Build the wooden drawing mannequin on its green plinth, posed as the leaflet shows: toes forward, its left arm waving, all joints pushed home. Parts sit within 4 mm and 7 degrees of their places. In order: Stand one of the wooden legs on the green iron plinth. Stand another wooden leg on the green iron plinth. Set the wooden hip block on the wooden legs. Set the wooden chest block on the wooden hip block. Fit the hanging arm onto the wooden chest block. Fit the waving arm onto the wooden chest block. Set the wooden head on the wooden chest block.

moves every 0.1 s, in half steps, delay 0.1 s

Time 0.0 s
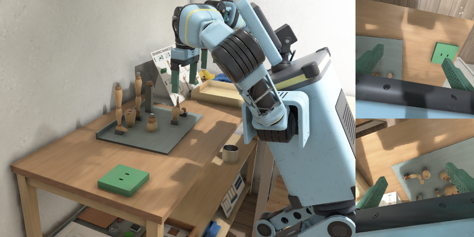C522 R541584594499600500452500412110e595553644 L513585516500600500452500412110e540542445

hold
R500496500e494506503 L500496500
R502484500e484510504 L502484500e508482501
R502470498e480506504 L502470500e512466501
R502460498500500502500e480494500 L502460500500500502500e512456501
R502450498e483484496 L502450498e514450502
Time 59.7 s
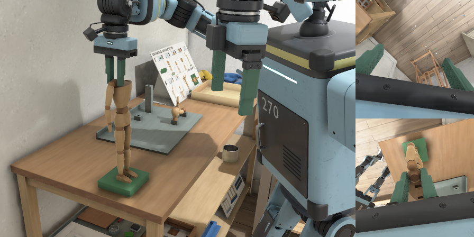C522 R463572479497600497409499542023e506526545 L527548384500600500525500403110e600498361

hold
hold
R500494500
R500474500
R502454506500504500500
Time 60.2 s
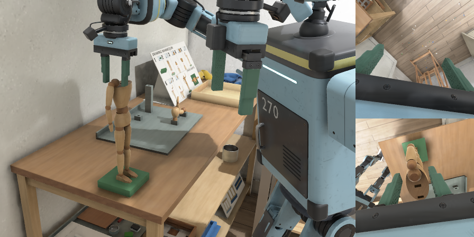C522 R463571479497600497410499543051e506526545 L527548384500600500525500403110e600498361

R512456538500522500500
R526476574502542499500
R533496601502556499500e532488595
R536510610499562498500e539496606
R538518610499564498500e542504603
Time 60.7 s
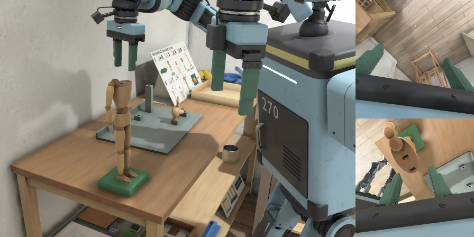C522 R469564496496600498429498571051e511522558 L527548384500600500525500403110e600498361

R539522608501564498500
R540524609501564498500
R538526610501564498500
R538528610501564498500
R540532609501562498500
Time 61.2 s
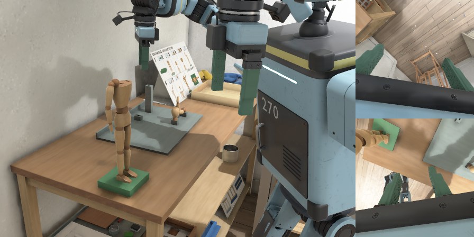C522 R479570527497600500483499599051e525527585 L527548384500600500525500403110e601498361

R540534609501562498500
R537534608501564498500
R538536610499564498500
R538540610500564500500
R538542610502564499500
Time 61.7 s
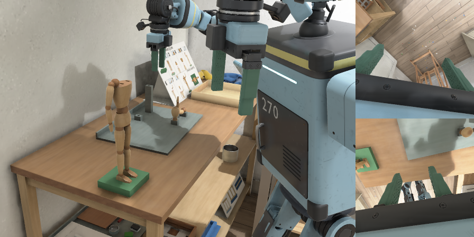C522 R490580557499600500542501591051e542545607 L527548384500600500525500403110e600498361

R537542608501562498500
R537546606501562498500e572580528
R537550606501562498500e578564522
R537552608500562500500e585542517 Le501498502
R537556606500562500500e590520511
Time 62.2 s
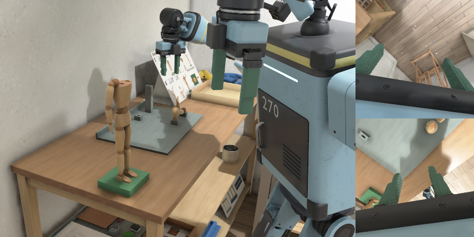C522 R501593586500600500586500551051e562568616 L527548384500600500525500403110e601497361

R536556604502560499500e585502508 Le497506497
R533558601502558499500e580480505
R534568596502556499500e573476501
R531568593501552502500
R532580587502548499500
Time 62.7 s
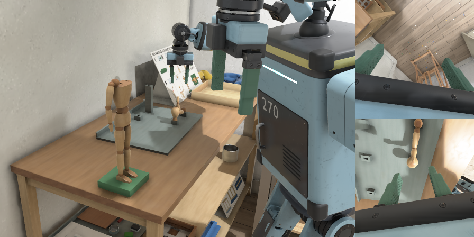C522 R511611614500600500600500497051e585568618 L527548384500600500525500403110e601498361

R527588576502544499500
R520588559500534500500e518508497
R515582540500524500500e508514498
R508566521502514501500
R505546509502506501500
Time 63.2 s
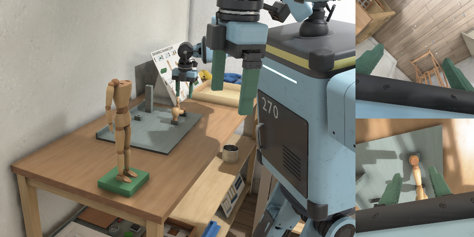C522 R517633630501600499593499464051e592569617 L527548384500600500525500403110e600498360

R501524502
hold
R500500500
hold
R500504500
R500520500
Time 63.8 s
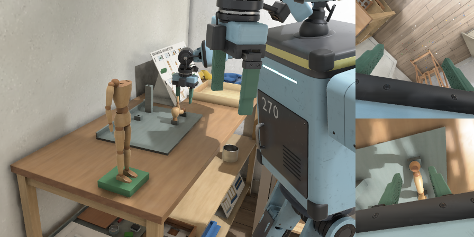C522 R517638631500600500593500463051e592570617 L527548384500600500525500403110e600498360

R499538498
R499546498e494510500
R500544500499498502460
R500530500499498502460
R500514500500500500460
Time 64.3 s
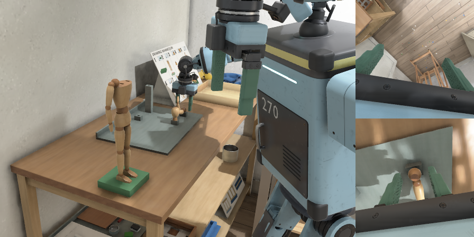C522 R517648631499600500593501464042e590571617 L527548384500600500525500403110e600498360

R500504500500502500465
hold
R500500500500500500500
hold
R500492500
R500484500
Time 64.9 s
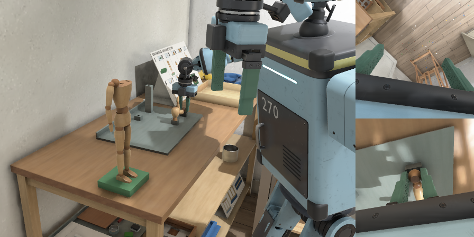C522 R517649631499600500593500463023e590571617 L527548384500600500525500403110e600498361

R500472500
R500464500
R500462500
R500468500e506504498
R500482500e504504499
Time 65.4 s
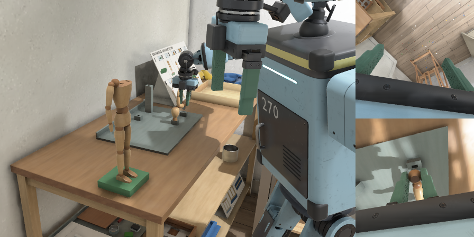C522 R517641631499600500593501463023e591570617 L527548384500600500525500403110e600498360

hold
hold
hold
R495476489500492500500
R491450473500482500500
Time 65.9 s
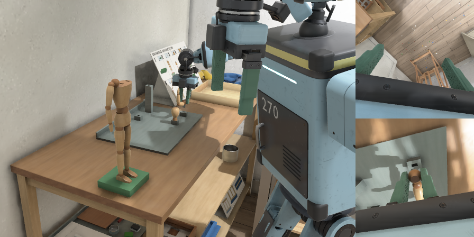C522 R517639631499600500593500464023e592570617 L527548384500600500525500403110e600498360

R484436448500468500500
R476428428498454499500e484496502
R470426413498444499500e472498503
R466428404498438499500e455496504
R464430398498436499500
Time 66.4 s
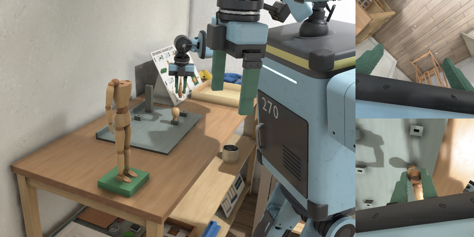C522 R511620613499600499600501504023e589568617 L527548384500600500525500403110e600498361

R464432396498434499500
R464436396498434499500
R464440398498434499500
R466442397499434498500
R466442397499434498500
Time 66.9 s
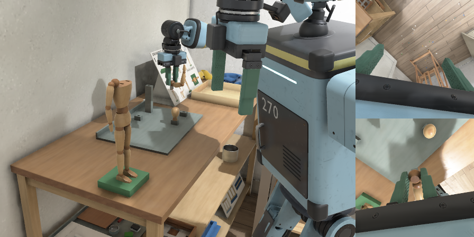C522 R501602584501600499578500562023e570564617 L527548384500600500525500403110e600498361

R464444396499434498500
R464446398498436499500
R464446398498436499500e404466457
R464446398499434498500
R464448398500434500500
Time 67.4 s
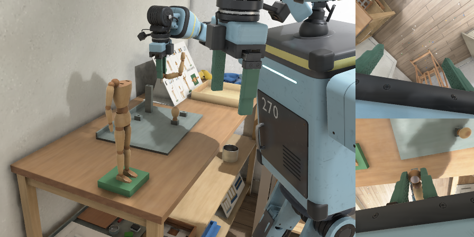C522 R491586556503600500526499597023e543557609 L527548384500600500525500403110e600498361

R464454398499434498500
R464452398499434498500e420458424
R464452398500434500500e435438420
R466454397500434500500e451424418
R466454395498436501500e465416414
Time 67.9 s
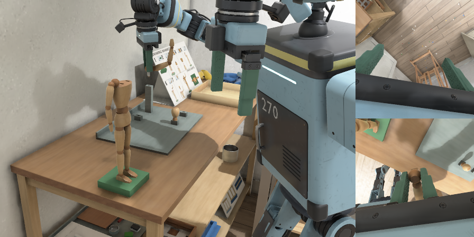C522 R481572527504600503463498593023e520545589 L527548384500600500525500403110e600498360

R464460398498436501500e465436408
R463462400499436502500e471446406
R467470409498440501500e477460413
R473480422500448500500
R478490442498462501500
